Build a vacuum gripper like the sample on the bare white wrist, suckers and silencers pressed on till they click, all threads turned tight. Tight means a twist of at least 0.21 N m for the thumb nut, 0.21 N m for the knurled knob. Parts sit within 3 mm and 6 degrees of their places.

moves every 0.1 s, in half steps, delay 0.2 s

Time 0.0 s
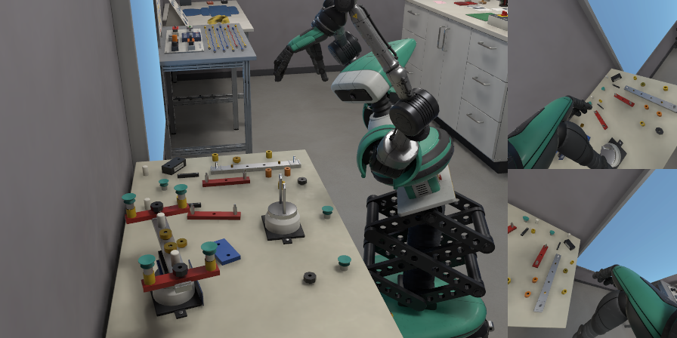C526 R537622666500600500402500521096t515488623i521606624m504606625r487607622l472604602e581620729 L530604588501600501598500478096t515512623i521394624m504394625r487393622l472396602e601623569

hold
R503494499 L503494499
R505480498e507482499 L507480499e498488490
R508464498501500503500e512464499 L510466498501500503500e502472483
R510450498e515450501 L511452497e507456483
R509446500e515448497 L508446498e502448492
R502444501e516448495 L502442501e502444496
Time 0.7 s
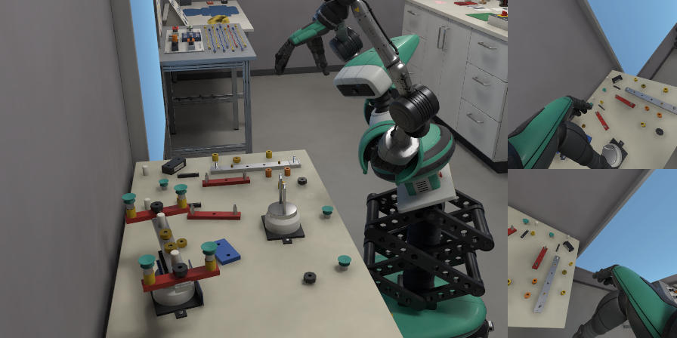C526 R538616665499600501402499521096t515488623i521606624m504606625r487607622l472604602e583616728 L532599587500600501598501478096t515512623i521394624m504394625r487393622l472396602e601620568

R497452501e513450498 L499452502e506448492
R497456501e513450500 L497456501e509450491
R500456500e513452500 L500456500e509450491
R502456501e512452499 L500456500e508452493
R499460502e511454501 L500460500e509452491
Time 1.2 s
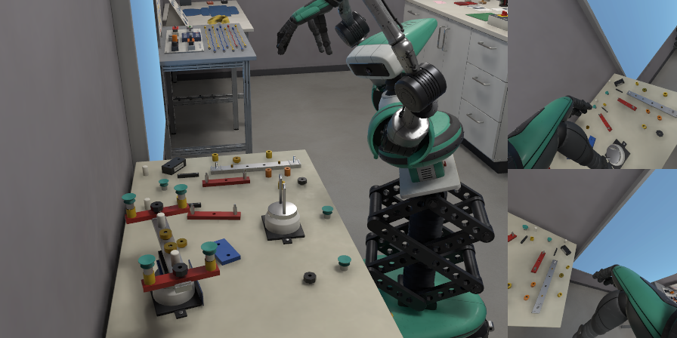C526 R538603665499600501402499521096t515488623i521606624m504606625r487607622l472604602e587603727 L532585587500600501598501478096t515512623i521394624m504394625r487393622l472396602e603606566

R497462501e511454501 L497462501e509454491
R497462501e512456499 L497460501e506452492
R497460501e510456498 L496458500e505452496
R497460501e510456498 L495458502e504452497
R495464502e508458498 L495464502500500500500e503454495
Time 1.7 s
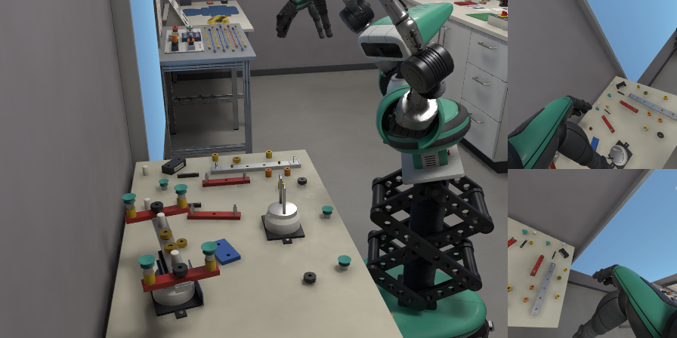C526 R538592665499600501402499521096t515488623i521606624m504606625r487607622l472604602e590591727 L532575587500600501598500478096t515512623i521394624m504394625r487393622l472396602e605593564

R495474502498500499500e505462503 L495474502e504462488
R495488502499500497500e500476504 L495488502e500476487
R496498500 L495498502498500499500
hold
hold
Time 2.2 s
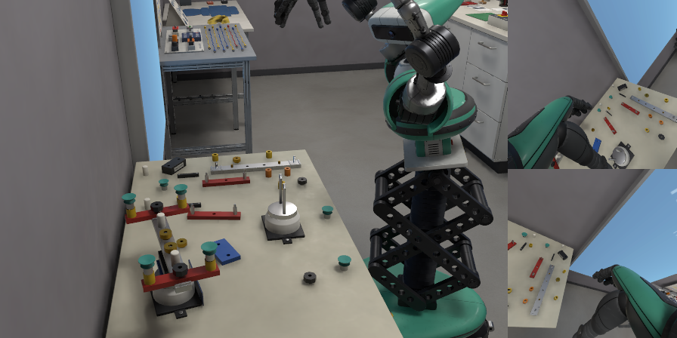C526 R537586666501600500402500521096t515488623i521606624m504606625r487607622l472604602e592581727 L531568588500600501598500478096t515512623i521394624m504394625r487393622l472396602e606583562

R502496501
hold
B501502502
B504509509
B508520518
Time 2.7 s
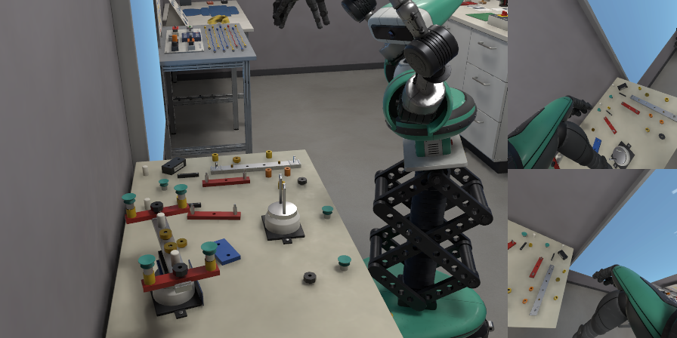C526 R537586666501600500402501521096t515488623i521606624m504606625r487607622l472604602e591581727 L530568588500600500598500478096t515512623i521394624m504394625r487393622l472396602e605583563

B513531528
L492506486503500499500 B516540537
L494504487 B519549545
B521556551
B523560556
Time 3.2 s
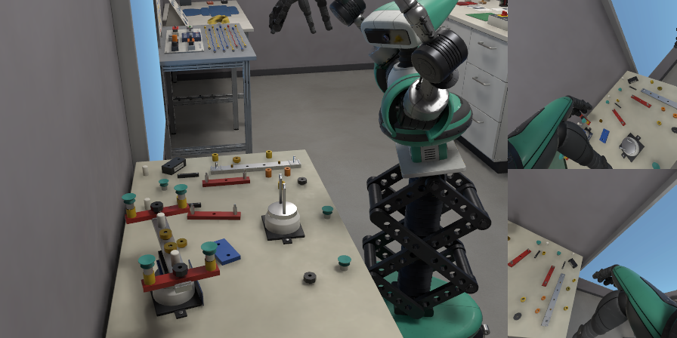C526 R528586643501600500401501512096t515488623i521606624m504606625r487607622l472604602e579581713 L529568565500600500599500487096t515512623i521394624m504394625r487393622l472396602e606583549

B524563559
B525565559
B525564558
B523561556
B521556552
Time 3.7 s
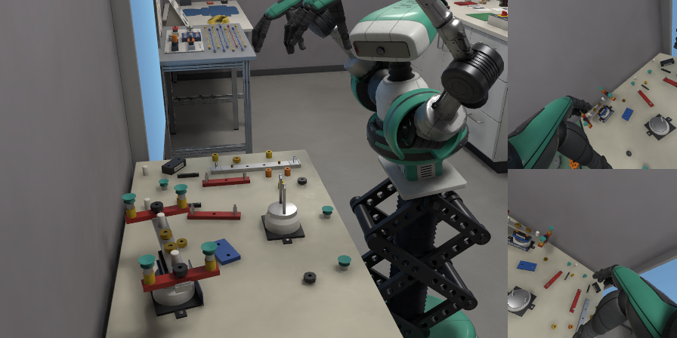C526 R517586590501600501400501492096t515488623i521606624m504606625r487607622l472604602e554581670 L534568514500600501600500508096t515512623i521394624m504394625r487393622l472396602e612583515

B519549546
B517541538
B513531529
B509521519
B504510510
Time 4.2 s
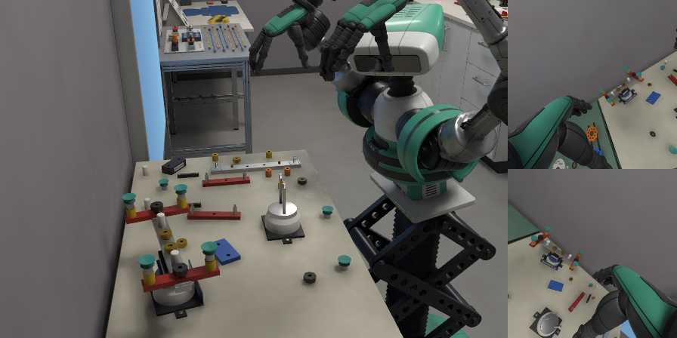C526 R517586545500600501403501475096t515488623i521606624m504606625r487607622l472604602e539581629 L546569473500600501597500524096t515512623i521394624m504394625r487393622l472396602e623583487

hold
hold
hold
hold
hold
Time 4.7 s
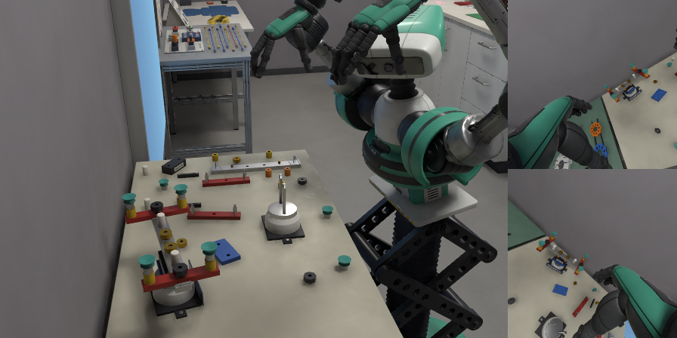C526 R518586540500600500404500473096t515488623i521606624m504606625r487607622l472604602e536581620 L549568469500600500596500527096t515512623i521394624m504394625r487393622l472396602e627583481

hold
hold
hold
hold
hold
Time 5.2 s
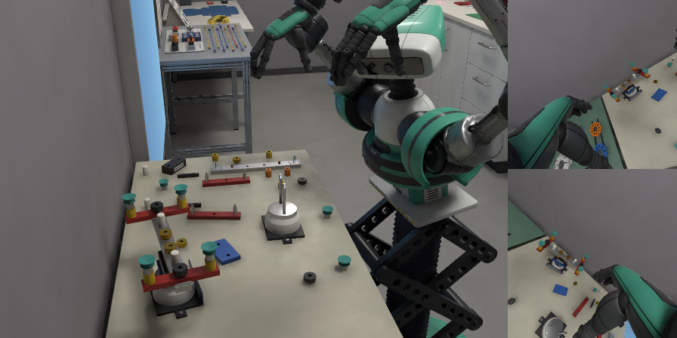C526 R517586540500600501404500473096t515488623i521606624m504606625r487607622l472604602e536581620 L549568468500600501596500527096t515512623i521394624m504394625r487393622l472396602e626583481

E495502
E476511
E444525
E409540
E381552
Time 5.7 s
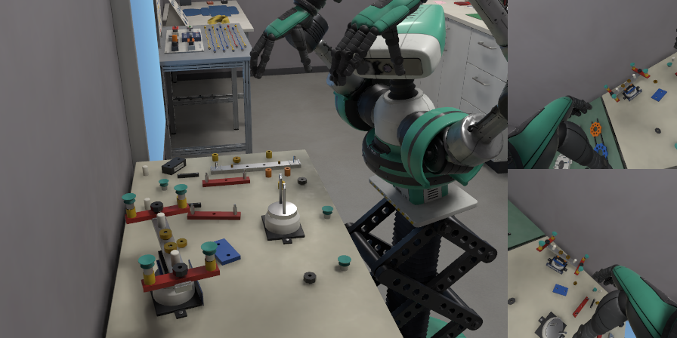C526 R517586540500600501404500473096t515488623i521606624m504606625r487607622l472604602e536581620 L549568468500600501596500527096t515512623i521394624m504394625r487393622l472396602e626583481

E365559
E366559
E381553
E411539
E447523
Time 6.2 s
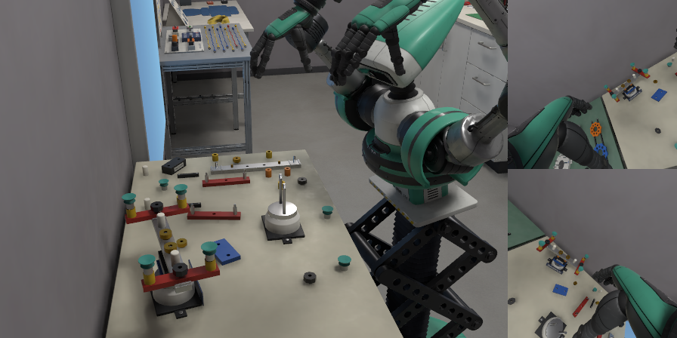C526 R517586540500600501404500473096t515488623i521606624m504606625r487607622l472604602e536581620 L549568468500600501596500527096t515512623i521394624m504394625r487393622l472396602e626583481

hold
hold
hold
hold
hold
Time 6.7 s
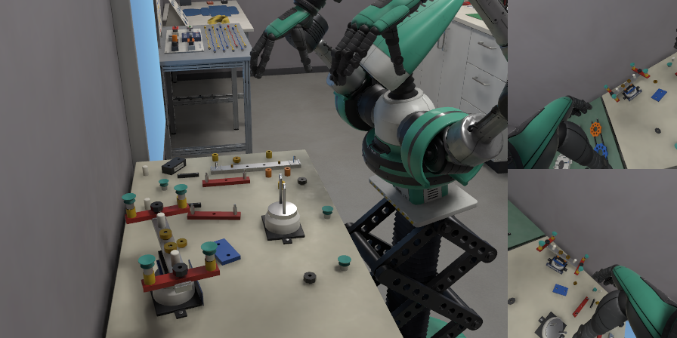C526 R517586540500600501404500473096t515488623i521606624m504606625r487607622l472604602e536581620 L549568468500600501596500527096t515512623i521394624m504394625r487393622l472396602e626583481

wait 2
L502500496500498500500
L509502487502496502500
L518506475506492504500
L524508464508488505500
L529514454510484505500e527520488
L534520444512480507500e533526486
L538526438515478509500e535536482
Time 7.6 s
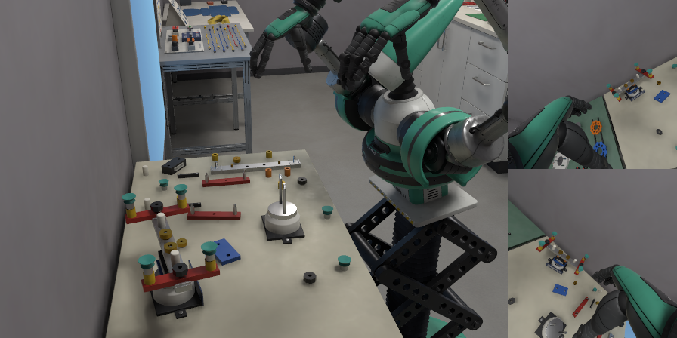C526 R517586540500600501404500473096t515488623i521606624m504606625r487607622l472604602e536581620 L552569464498600504595501532096t515512623i521394624m504394625r487393622l472396602e629586479

L540536432517478509500e531544478
L539546428520476507500e530550474
L533556428524476508500e526558472
L524564433526478508500e522560471
L512574441526482506500e514570471
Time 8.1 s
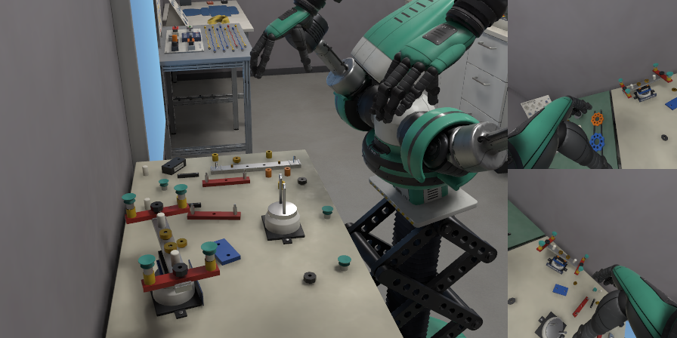C526 R517586540500600501404500473096t515488623i521606624m504606625r487607622l472604602e536581620 L562578448488598517587502550096t515512623i521394624m504394625r487393622l472396602e638596474

L497580450526484506500e502572468
L481584461526486504500e492574469
L464582476526490504500e480570471
L444580492524494502500e470568474
L425574509520500499500e454560475
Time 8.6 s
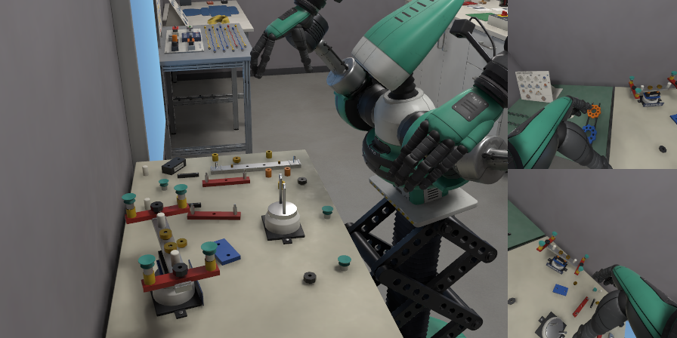C526 R517586540500600501404500473096t515488623i521606624m504606625r487607622l472604602e536581620 L563597435476590536577495564096t515512623i521394624m504394625r487393622l472396602e640614466

L410566526516504497500e441552476
L395560541510508495500e429544481
Re502498502 L388554557502510494500e423532487
Re502498500 L385544571497512492500e420518493
L391534581489514491500e420502495
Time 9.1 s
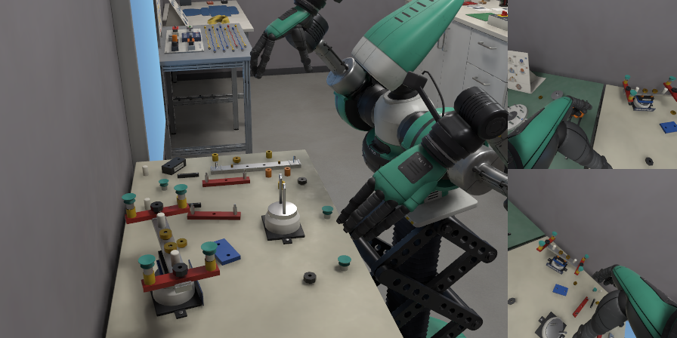C526 R517586540500600501404500473096t515488623i521606624m504606625r487607622l472604602e536581620 L543616438477583551577484561096t515512623i521394624m504394625r487393622l472396602e627629459

L396526585485516491500e424490501
L406520588480516493500e425486507
L416514587476514494500e433478510
L428508586474512494500e443468512
L439502580472510496500e449464515
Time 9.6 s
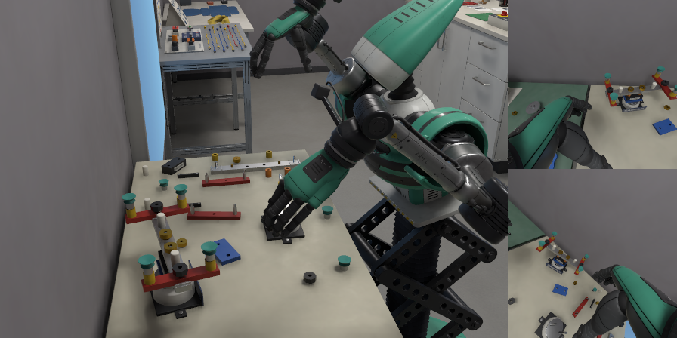C526 R517586540500600501404500473096t515488623i521606624m504606625r487607622l472604602e537581620 L515625457491589545584482552096t515512623i521394624m504394625r487393622l472396602e606630458

L447498571470510498500e453464517
Re502496502 L456498563472508498500e461462519
L464496556474506500500e469458520
L473496544476504500500e473466518
L478492535478504501500e479470517
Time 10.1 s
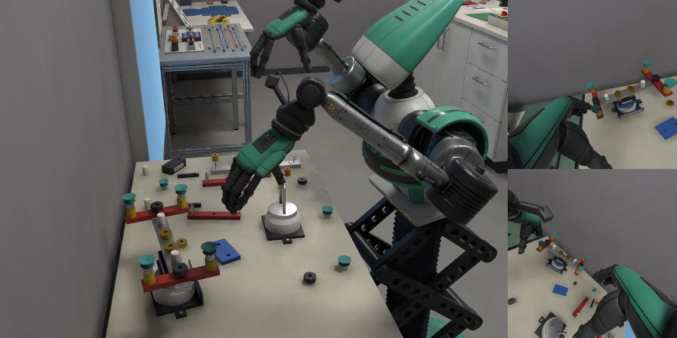C526 R517586540500600501404500473096t515488623i521606624m504606625r487607622l472604602e537580620 L498626475499598522588490547096t515512623i521394624m504394625r487393622l472396602e593620462

L482494529480504501500e485472515
L489494521484502501500e487476513
L493496516490502501500e493486508
L495496510494502502500e498492504
hold
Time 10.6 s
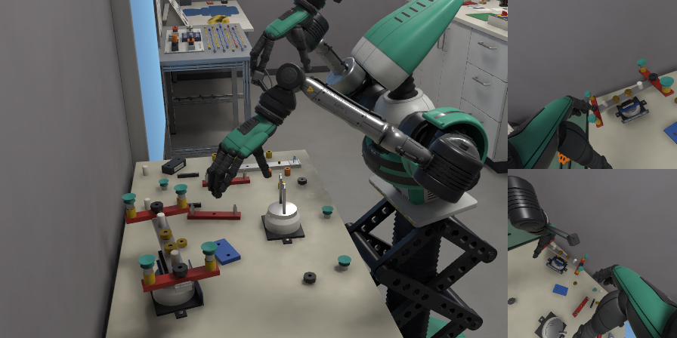C526 R517586540500600501404501473096t515488623i521606624m504606625r487607622l472604602e537581620 L492625483500600503589498545096t515512623i521394624m504394625r487393622l472396602e587613466

hold
hold
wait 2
L502498500
hold
hold
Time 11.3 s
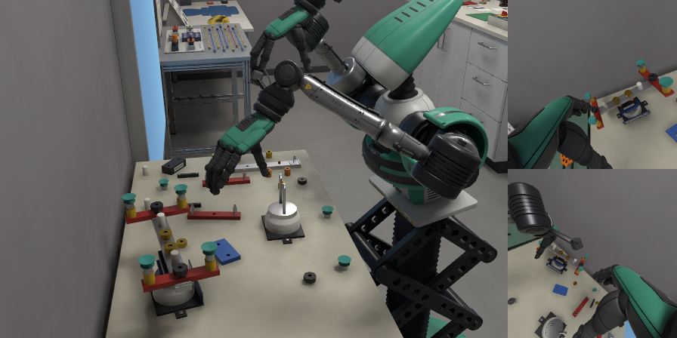C526 R517586540500600501404500473096t515488623i521606624m504606625r487607622l472604602e537581620 L492625484500600500590500544096t515512623i521394624m504394625r487393622l472396602e587612466

hold
R502500500
R504502494496500498500
R507504486490500493500
R511506479485500489500e496504506
R518508473477500484500e495502512
R524508467471500480500e495500516
R531508462468502474500e493502518
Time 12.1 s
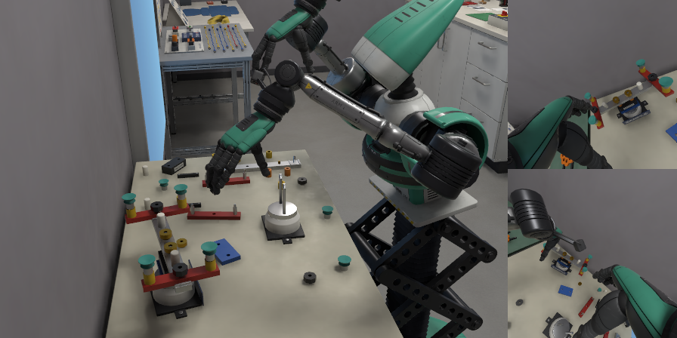C526 R519587537505600495404503472096t515488623i521606624m504606625r487607622l472604602e536581620 L492625484500600500590500544096t515512623i521394624m504394625r487393622l472396602e587612466

R539506454462504467500e493502518
R547502451457508457500e491504521
R553496451455510447500e490504523 L500500500
R557484454454514439500e492504526
R561474456453518429500e490506529
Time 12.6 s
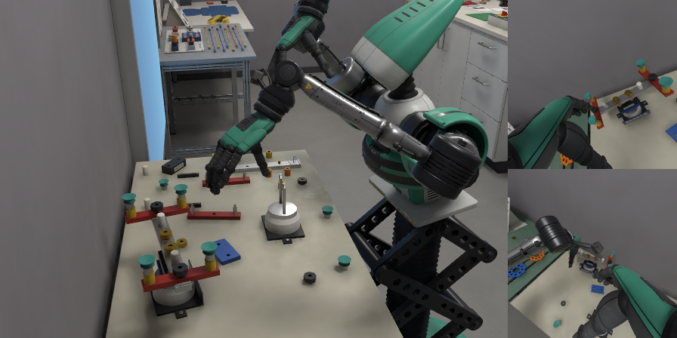C526 R530588525531589466406522472096t515488623i521606624m504606625r487607622l472604602e534582625 L492625484500600500590500544096t515512623i521394624m504394625r487393622l472396602e587612466

R561464460453522415500e490506531
R554448465454526403500e490506533
R542438473459532393500e490508535
R523428481464534381500e490510537
R501424490468536370500e489512539
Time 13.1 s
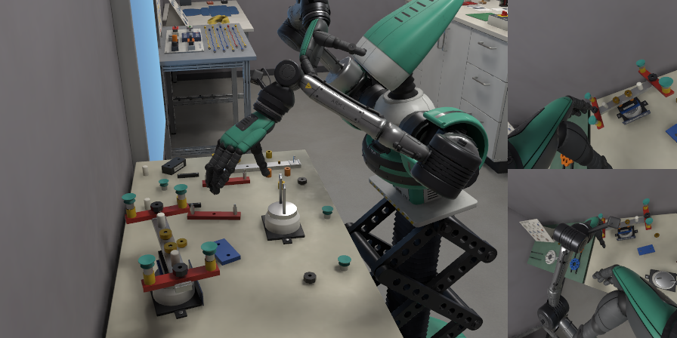C526 R547579514566533432434569470096t515488623i521606624m504606625r487607622l472604602e532583632 L492624484500600500590500544096t515512623i521394624m504394625r487393622l472396602e587611466

R472426498471538360500e489512539
R443434508476538352500e491514542
R415450517480538344500e491516542
R392474525480536340500e493516540
R374500534478538338500
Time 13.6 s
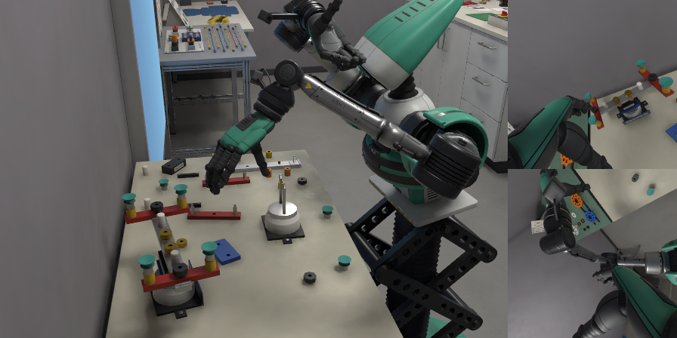C526 R543557510524453415527587459096t515488623i521606624m504606625r487607622l472604602e529585641 L492625484500600500590500544096t515512623i521394624m504394625r487393622l472396602e587611466

R363530543478540338500
R362554553476542342500
R368574564474546350500e496518536
R379590572471552362500e496516532
R395598579470556376500e496516528
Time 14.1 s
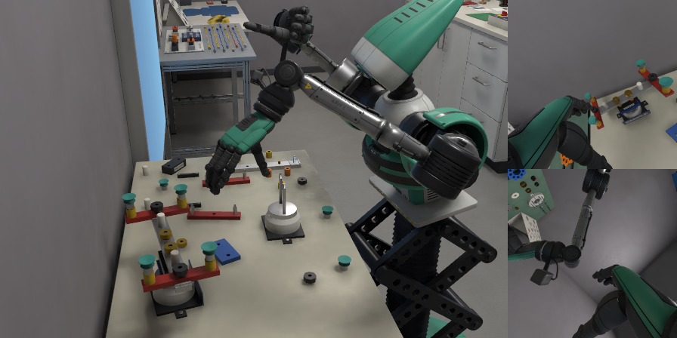C526 R507560518432482429573489432096t515488623i521606624m504606625r487607622l472604602e528589651 L492625484500600500590500544096t515512623i521394624m504394625r487393622l472396602e587612466

R412598584471558388500e498514526
R430598588474560400500
R448592589478562410500
R462586590483562421500
R476578589486562431500
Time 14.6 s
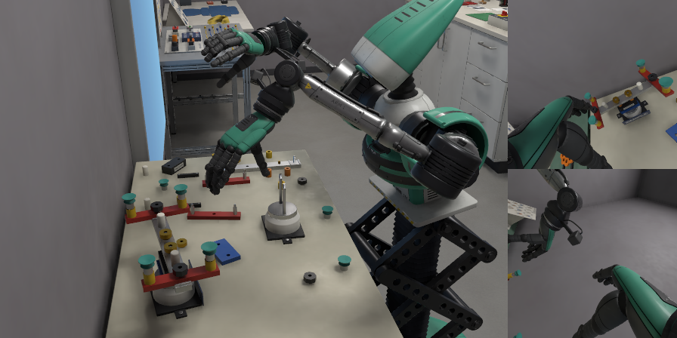C526 R479588539427558463485434426096t515488623i521606624m504606625r487607622l472604602e526594658 L492625484500600500590500544096t515512623i521394624m504394625r487393622l472396602e587612466

R488572585490560439500
R501566580494556445500
R509558575495552452500
R516550569499548458500e496510506
R520542563500544462500e494512504
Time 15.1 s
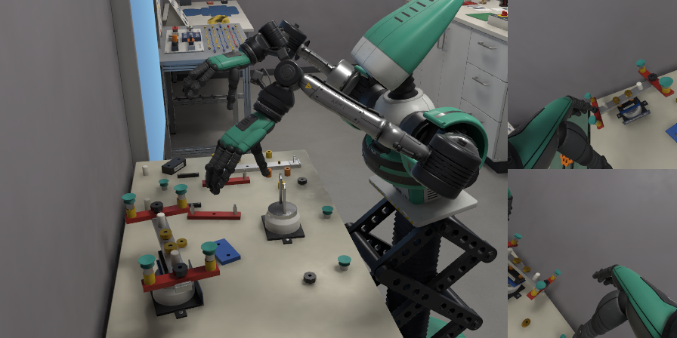C526 R474610562462591486418459460096t515488623i521606624m504606625r487607622l472604602e526596662 L492625484500600500590500544096t515512623i521394624m504394625r487393622l472396602e587611466

R520536557502538468500
R521528549504532472500
R519522541505528478500
R518516533505522482500
R515510523505516486500
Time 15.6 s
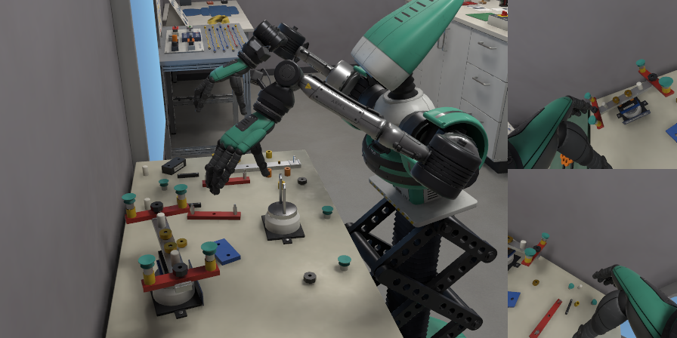C526 R479622578490599496401489495096t515488623i521606624m504606625r487607622l472604602e525598664 L492625484500600500590500544096t515512623i521394624m504394625r487393622l472396602e587612466

R509506515503512490500
R505502508
hold
hold
hold
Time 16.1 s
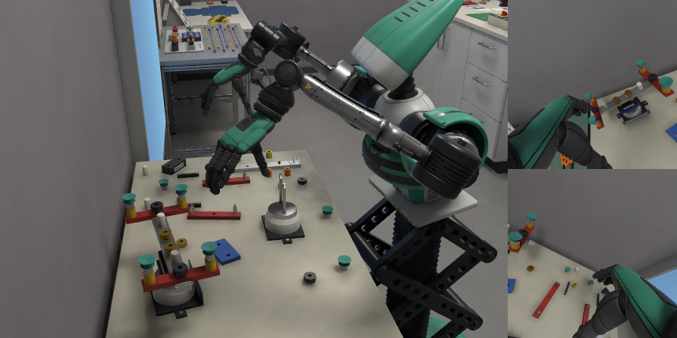C526 R482625584500600500400500509096t515488623i521606624m504606625r487607622l472604602e525598664 L492625484500600500590500544096t515512623i521394624m504394625r487393622l472396602e587611466

hold
R498518502t500504501i500497501m500496500r500496500l500497502 L500520502t500497501i500503501m500504500r500504500l500503502
R495540508500502500500t500509501i500491501m500490500r500491500l500493504 L500544506t500491501i500509501m500509500r500510500l500507504
R484558525500504500500t500510501i500489501m500488500r500488500l500491504 L495570522t500488501i500511501m500512500r500512500l500509504
R469566542500506500500t500513500i500488500m500488500r500488500l501491504 L489584539t500488500i500512500m500512500r500512500l501509504
R458568559500508500500t500512500i500489500m500488500r500488500l501492503 L484592557t500497500i500501500m500501500r500505500l500504502e486518501
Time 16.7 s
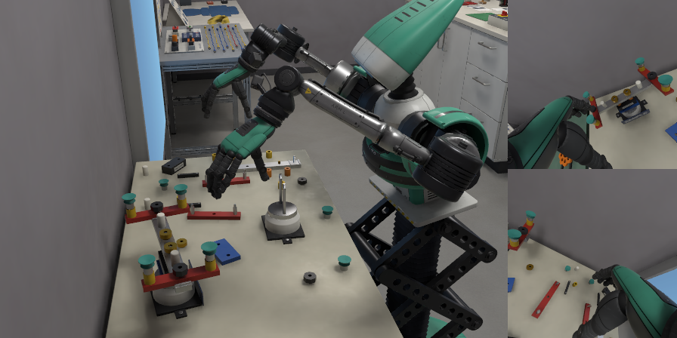C526 R482629585500600500400500509094t515492624i521601625m504602625r488602622l472601604e525600665 L492629485500600500590500544095t515508624i521399625m504398625r488398622l472399604e587613466

R451562571500510500500t500503500i500499500m500499500r500494500 L482590569t500484501i500508501m500505500r500505500l500504502e471512510
R447556577500512500500t500516500i500492500m500495500r500494500l500494501 L481588577500500498500t500496500i500504500m500504500l500503501e461512515
R445554579500512500500t500504500i500496500m500496500 L481588579t500488500i500505500m500504500e457516521
R445552579500512500500i500496500 L481584577t500504499i500497499e454516523
R445552579500512500500t500506500i500496500m500497500 L481584577i500499500m500501500e450516529
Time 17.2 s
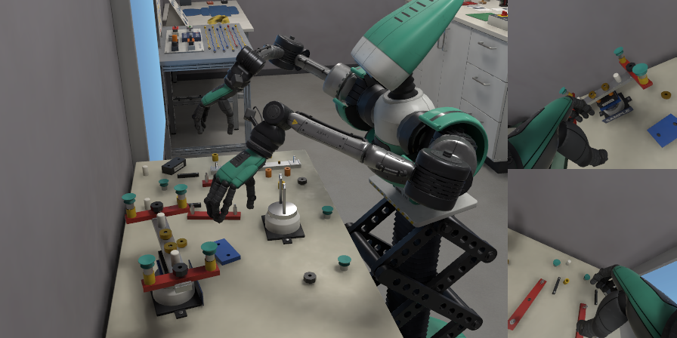C526 R470645600500600500401500517067t515507625i521588626m504589625r488587622l473589609e525610675 L487652499501600500590500545065t515491625i521412626m504410625r488410622l472409609e582618466

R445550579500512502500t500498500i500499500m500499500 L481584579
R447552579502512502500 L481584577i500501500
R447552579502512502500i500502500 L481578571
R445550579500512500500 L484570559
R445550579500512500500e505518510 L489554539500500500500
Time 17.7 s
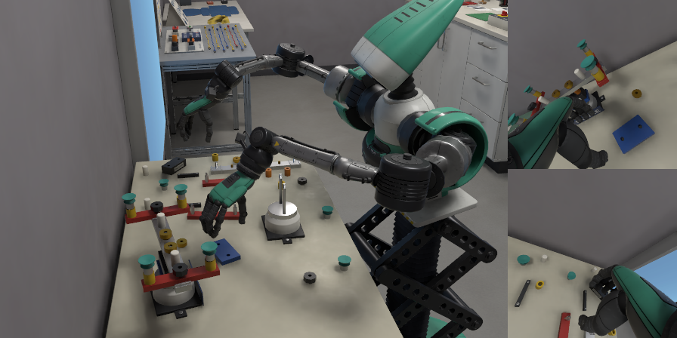C526 R455659619500600500404500527057t515512625i521583626m504584625r488584622l473587609e528618683 L481674519501600500590499544068t515494624i521411626m504411625r488411622l472409609e568623474

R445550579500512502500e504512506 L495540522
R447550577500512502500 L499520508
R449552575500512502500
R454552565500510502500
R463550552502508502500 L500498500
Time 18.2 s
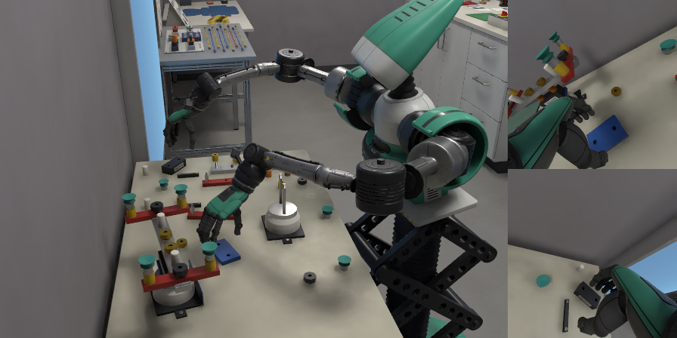C526 R439672639500600500407501537059t515510624i521584626m504584625r488584622l473587609e529623685 L478687529501600500590499544068t515494624i521412626m504412625r488411622l472409609e561628479

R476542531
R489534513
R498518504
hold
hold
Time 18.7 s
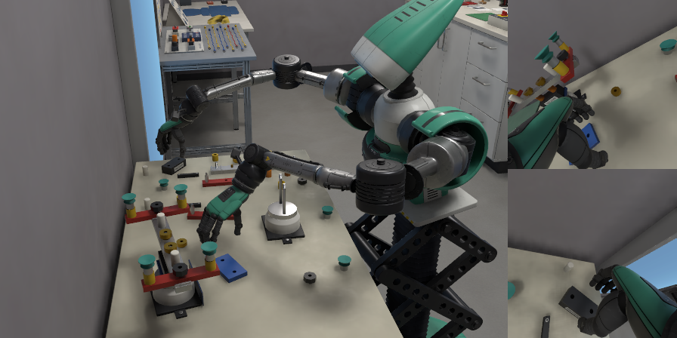C526 R430685650500600500409500542059t515510624i521584626m504584625r488584622l473587609e527628684 L478687529501600500590499544068t515494624i521412626m504412625r488411622l472409609e561628479

hold
hold
R500500500 L503494484500498500500
L506488466
L512488441500496500500e534494466
L515492421500494500500e545494459
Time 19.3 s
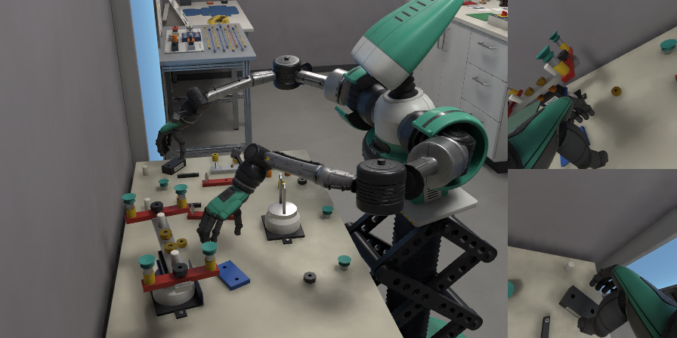C526 R430685651500600500409499543059t515510624i521584626m504584625r488584622l473587609e527628684 L479687528501600500589499545068t515494624i521412626m504412625r488411622l472409609e562628479

L518498415500492500500e549498459
L515502423500494500500
L512508443500496500500
L506512464
R500500500 L503508484
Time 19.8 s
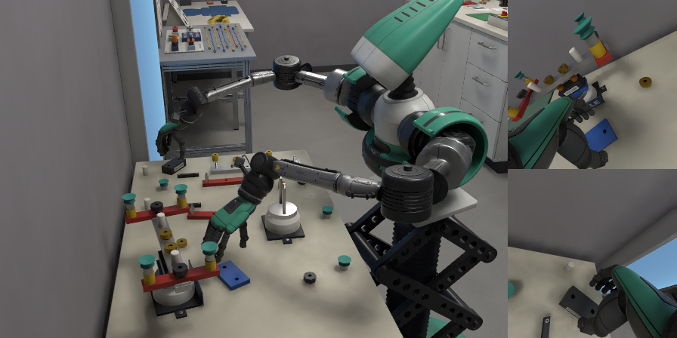C526 R430685651499600500409499543059t515510624i521584626m504584625r488584622l473587609e527628684 L483685509501600500587499549068t515494624i521412626m504412625r488411622l472409609e573627470

hold
hold
hold
L500518500t500494500i500504500m500505500r500505500l500507501
L500536498500498500500
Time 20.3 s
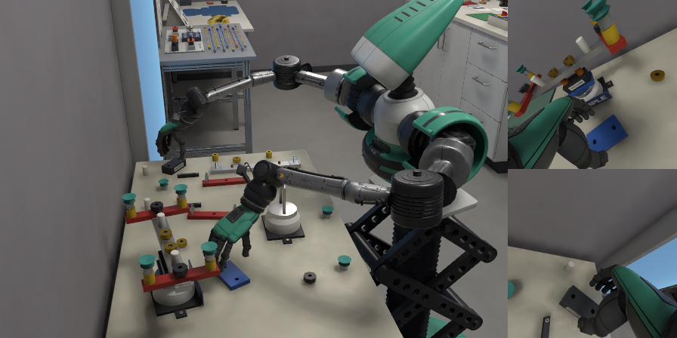C526 R430685651499600500409499543059t515510624i521584626m504584625r488584622l473587609e527628684 L484687505501600500587499550068t515494624i521412626m504412625r488411622l472409609e576629468

L500544498i500504500m500505500r500505500l500506500
L500538500t500496500i500504500m500505500r500505500l500504500
L500528500t500496500i500504500m500505500r500505500l500504500
L500514500t500496500i500505500m500505500r500505500l500505500
Lt500496500i500505500m500505500r500505500
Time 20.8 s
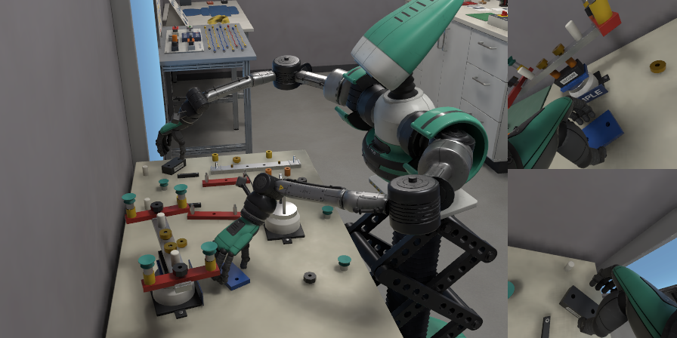C526 R430685651500600500409499543059t515510624i521584626m504584625r488584622l473587609e527628684 L484696505501600500586499551054t515487624i521417626m504419625r488418622l472418609e575632468

Lt500501500i500505500m500505500r500505500l500504500
L500500500t500499500i500501500m500501500r500505500
Lt500488499i500505499m500502499r500503500
Lt501476496i500509499m500504499
Lt502469493i500513498m500507498r500503499
Lr500504499
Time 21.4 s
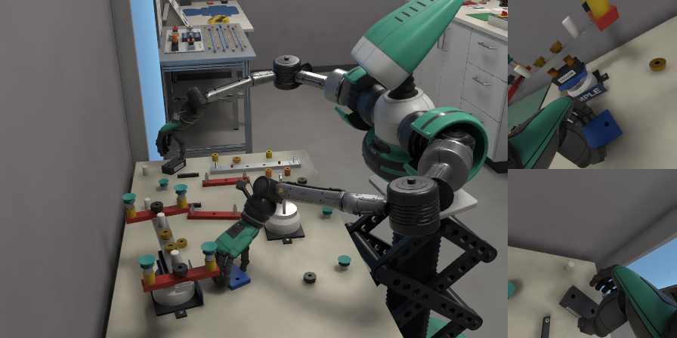C526 R430685651499600500409499543059t515510624i521584626m504584625r488584622l473587609e527628684 L484697504501600500586499551049t515487624i521423625m504423625r488425622l472425609e575633468

Lt501470493i500517497m500510498l500502500
hold
hold
L502482500
L504460502e504480498
L507434512500504502500e508468497
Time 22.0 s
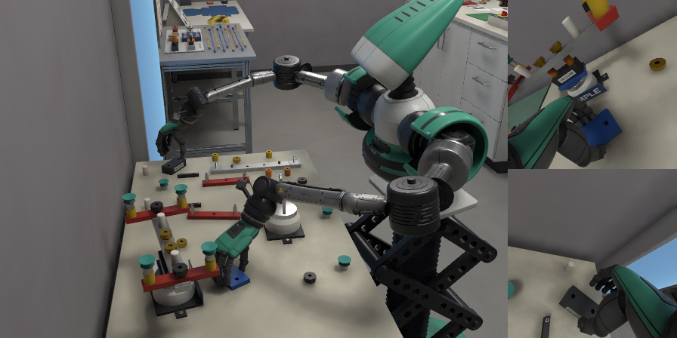C526 R430685651499600500409499543059t515510624i521584626m504584625r488584622l473587609e527628684 L484697505501600500586499551046t516484624i521422626m504423625r487424622l472426609e575633468

L517420523500506500500
L529416540500510500500
L538420557500514500500
L546430567500516500500
L549436571500518498500
